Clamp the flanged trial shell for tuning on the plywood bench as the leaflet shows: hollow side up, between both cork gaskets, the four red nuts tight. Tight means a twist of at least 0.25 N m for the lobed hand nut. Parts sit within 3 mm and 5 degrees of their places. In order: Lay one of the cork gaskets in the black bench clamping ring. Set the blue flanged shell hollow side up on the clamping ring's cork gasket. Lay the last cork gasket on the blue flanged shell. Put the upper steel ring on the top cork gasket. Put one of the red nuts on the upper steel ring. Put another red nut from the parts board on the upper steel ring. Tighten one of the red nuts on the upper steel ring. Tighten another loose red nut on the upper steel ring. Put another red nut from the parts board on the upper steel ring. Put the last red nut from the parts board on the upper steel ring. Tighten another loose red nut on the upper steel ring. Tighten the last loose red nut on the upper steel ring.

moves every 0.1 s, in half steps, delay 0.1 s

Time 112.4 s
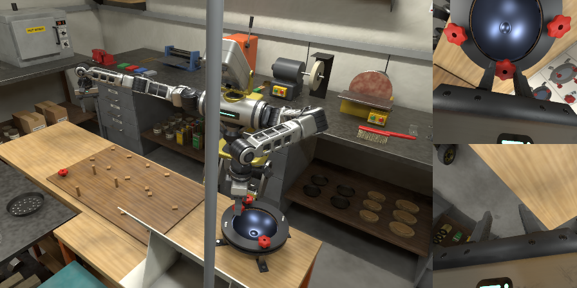C530 R341673623501600500409501458052e410636629 L533669441500600500491500400033e591608483

B500500576
B500500573
B500500570
B500500566
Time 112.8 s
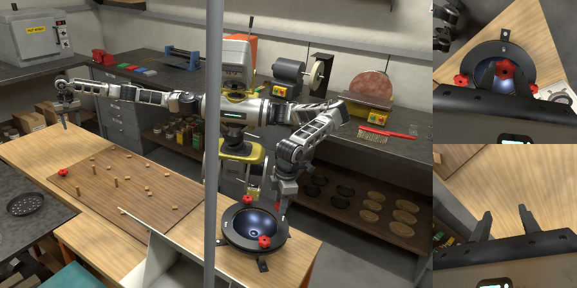C530 R337673577501600500422501438052e403636599 L566669445500600500515500401033e613608500

B500500561
R500500502 B500500555
B500500550
R498500502 B500500545
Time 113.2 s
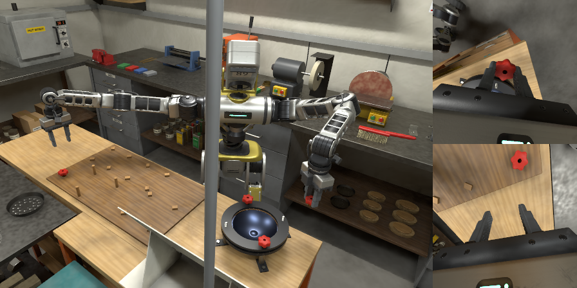C530 R342673540501600500435501424052e403636574 L592669454500600500534500406033e628608516

L498500498 B500500539
B500500532
B500500525
R500500502 B500500518
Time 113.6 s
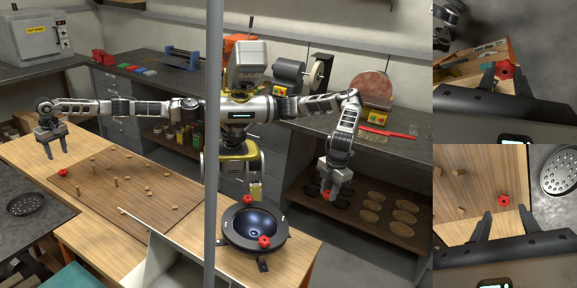C530 R349673517501600500445501417052e405636558 L607669462500600500545500411033e635608528

R498500504 B500500511
hold
L498500498
hold
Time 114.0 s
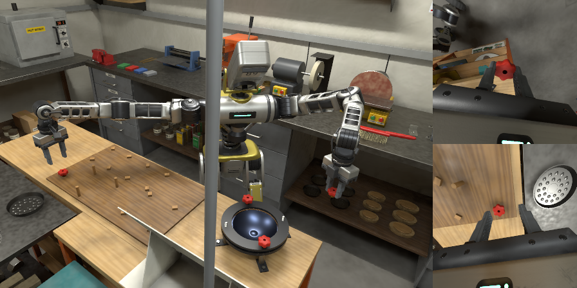C530 R351673511500600500448500415052e406636554 L612669465501600500548500412033e637608532

L500500500
hold
hold
hold
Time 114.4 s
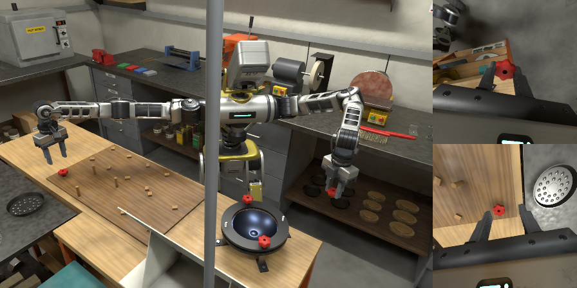C530 R351673511501600500448500415052e406636554 L612669465501600500548500412033e637608532

R495514512500502500500
R490530527500504500500
R483544539500506500500
R481552546500508500500
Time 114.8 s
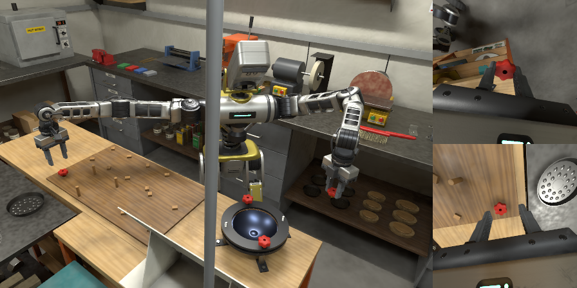C530 R350678515501600500446501416052e406636557 L612669465501600500548500412033e637608532

R485544537500506500500
R488528525500504500500
R493512513
R498504504
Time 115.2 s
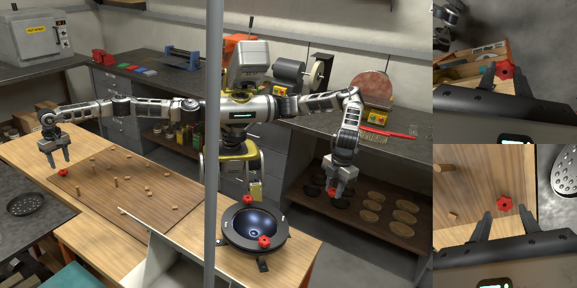C530 R347686522501600501443501418052e405635563 L612669465501600500548500412033e637608532

hold
hold
R500516500
R500534500
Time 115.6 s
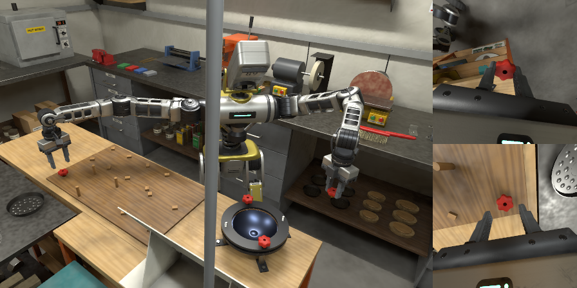C530 R347687522500600501443501418052e405635563 L612669465501600500548500412033e637608532

R500542500
R500540500
R500532500
R500524500
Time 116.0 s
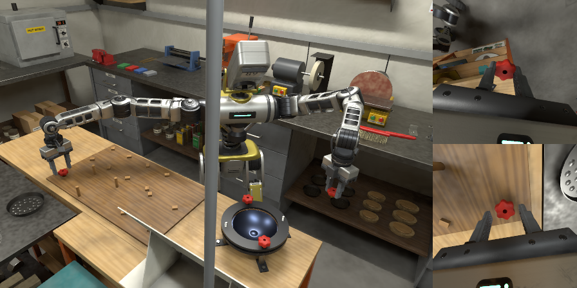C530 R347695523501600501443501418052e405636563 L612669465501600500548500412033e637608532

R502512500
R500504500
hold
R500500500500500502460
R500500500500500502460
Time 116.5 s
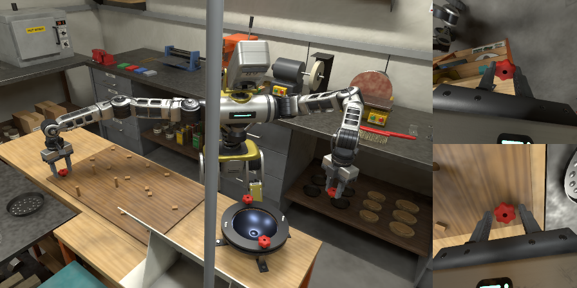C530 R347698522501600501443501418052e405636563 L612669465501600500548500412033e637608532

R500498500500500500460
R500500500500500498490
R500500500500500500490
R500500500500500500490
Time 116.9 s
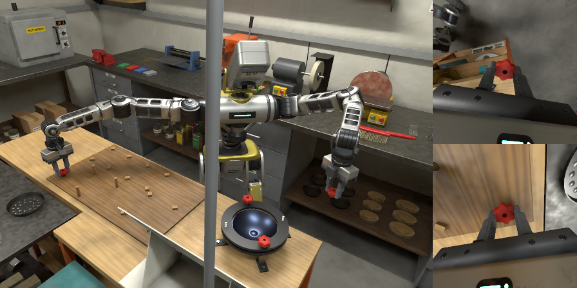C530 R347698523500600501443501418033e405636563 L612669465501600500548500412033e637608532

hold
hold
hold
hold
R500476500 L479500492
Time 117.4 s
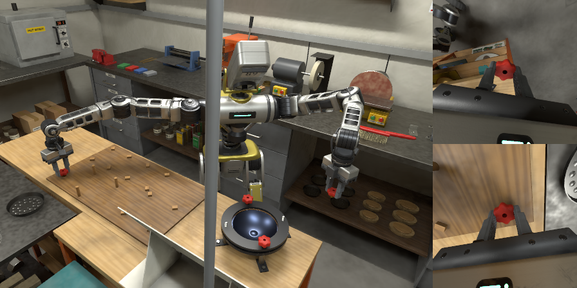C530 R347698523500600501443501418033e405636563 L612669465501600500548500412033e637608532

R502450500 L454498481
R504424498500498500500 L425496470
R512408493500494500500e500494502 L403496463
R527410488500488500500 L388496456500498500500
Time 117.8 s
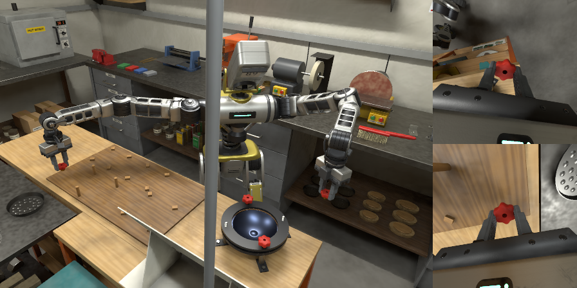C530 R347687522500600500443500418033e405635564 L602668461501600500548500412033e631608527

R543422481500482500500 L384496455
R562442471500476500500 L390496458
R579460460500468500500 L405496463
R597478452500460498500 L430498471
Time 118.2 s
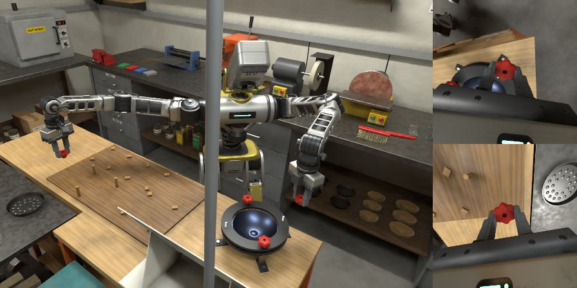C530 R356670518499600500455500411033e406633568 L578668451501600500549500413033e610610515

R610492445500456498500 L454498481
R618500443502454498500 L479500492
R620502441500452498500
R620502441500450498500
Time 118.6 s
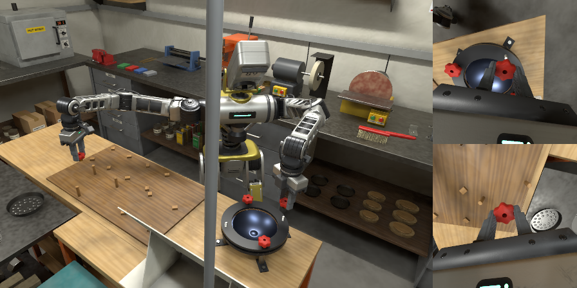C530 R379667506499600500485500401033e406632570 L567667447501600500549500413033e599613511

R620502443500450498500 L500500500
R620502443500452498500
R618502441500452498500
R618502441502452498500
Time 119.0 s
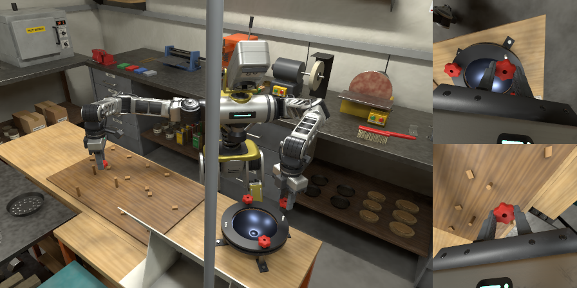C530 R405667494499600500522500402033e406634563 L566667447501600500549500413033e599613511

R618500443502452498500
R616500443500452498500
R616500443500454498500
R616500443500454498500e537516401
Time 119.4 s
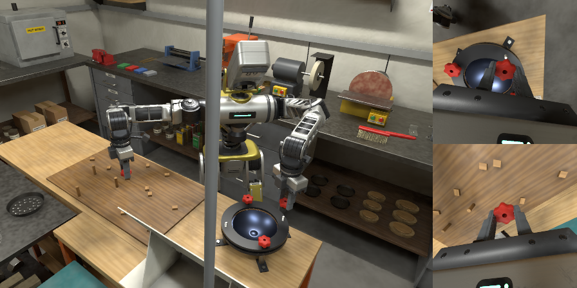C530 R431667481500600500556501417033e408639544 L567667447501600500549500413033e599613511

R616500443500452500500e543502404
R616502443498452500500e549488410
R616500443498452498500e556474417 Le498500500
R616500443500454498500e562460423 Le498498502
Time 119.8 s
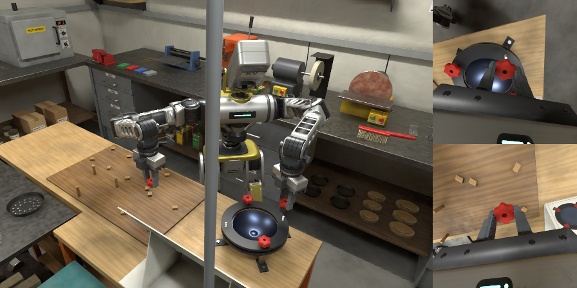C530 R457668468499600501582501443033e418640522 L567667447501600500549500413033e599613511

R614500443500454500500e571466426
R616500443498452498500e585474425
R616500443498452498500e589476435 L500500500
R616500443500454498500e600478440
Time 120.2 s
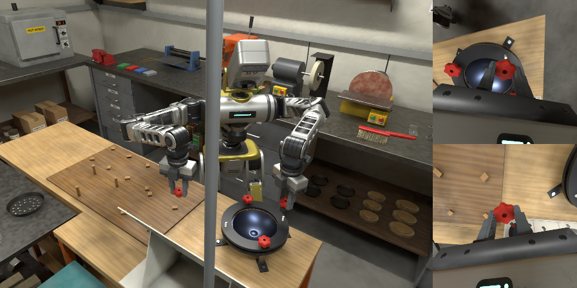C530 R482668456500600501597500476033e434633505 L567667447501600500549500413033e598612511

R614500443500454498500
R606502446498456500500
R595502453498460500500
R571500464498470498500
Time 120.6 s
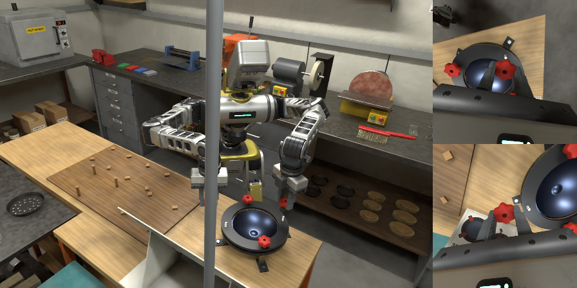C530 R507668444499600501599500511033e458629493 L567667447501600500549500413033e598612511

R544500477498482498500
R519502489500492498500
hold
hold
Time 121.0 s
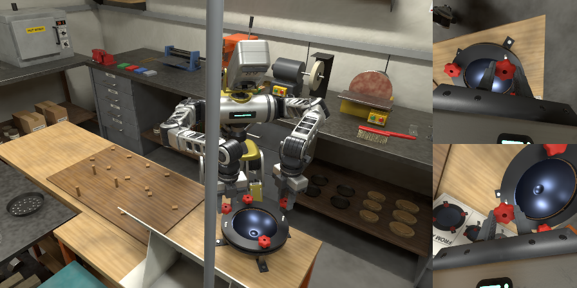C530 R518668438500600500596500527033e471628491 L567667447501600500549500413033e598612511

hold
R502516496 L502518498
R504534494 L502534498
R504540494 L502540498
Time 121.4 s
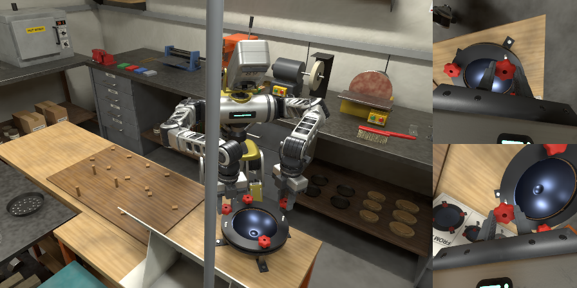C530 R518669438500600500596500526033e471629491 L567669447501600500549500413033e599613511

R502536498 L502536498
R502526500 L502530500
R500520500 L502522500
R500518500 L500518500
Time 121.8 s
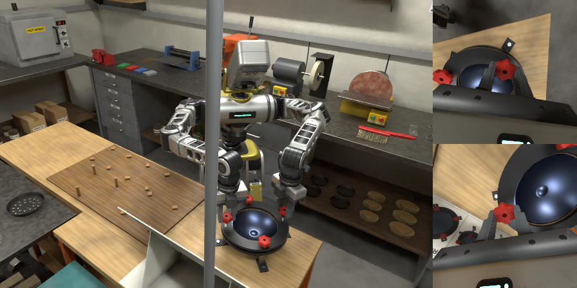C530 R519677437500600500596500526033e471632490 L567677446501600500549500413033e600616510

R500516500 L500516500
R500510500 L500510500
hold
hold
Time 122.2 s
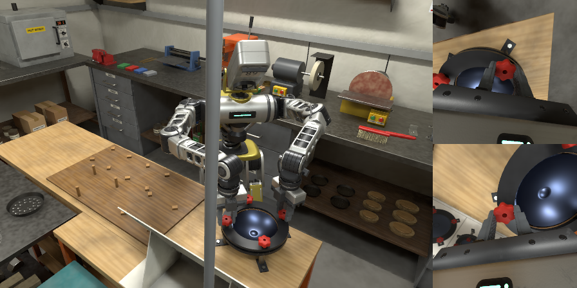C530 R519679437500600500596500526033e471634490 L567680446500600500549500413033e600617510

R500504498500546500500 L500504500500546500500
R500504498500594500500 L500504500500594500500
R500504498500612500500 L500504500500610500500
R502504498500612500500 L500504500500612500500
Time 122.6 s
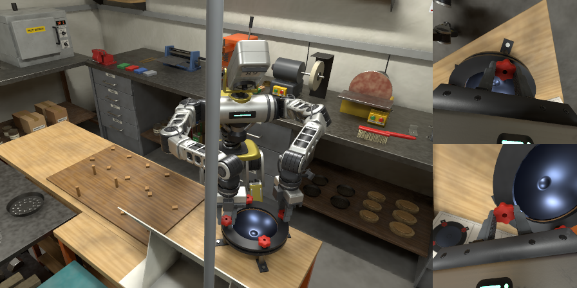C530 R519679437500600500600500492033e471634490 L567680446500600500517500401033e601618510

R502504498500612500500 L500504500500612500500
R502504498500614500500 L500504498502614500500
R504504498500614500500 L500504498502614500500
R504504498500612500500 L500504498500612500500
